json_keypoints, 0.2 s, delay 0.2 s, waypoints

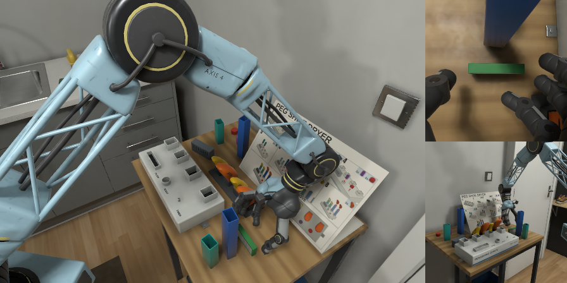R 398 -481 78, -21 44 -87, 81 58 10, 103, tips 0 -65 176, 30 61 178, 0 61 178, -30 19 178. Base. Camera -33 -449 753, 75 15 -64, 17 -99 -3
{"arm": {"points": [423.0, -533.8, 182.6, 348.0, -516.3, 72.0, 447.2, -445.2, 84.0], "thumb": [0.0, -64.6, 175.9], "index": [30.3, 61.4, 177.9], "middle": [0.0, 61.4, 177.9], "ring": [-30.3, 19.0, 178.3]}, "base": [0.0, 0.0, 0.000]}

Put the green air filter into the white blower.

{"arm": {"points": [415.3, -519.8, 157.2, 343.3, -503.5, 44.3, 441.8, -431.3, 59.0], "thumb": [0.0, -64.6, 175.8], "index": [30.3, 61.8, 177.8], "middle": [0.0, 61.8, 177.8], "ring": [-30.3, 18.7, 178.2]}, "base": [-0.4, 0.0, 0.000]}
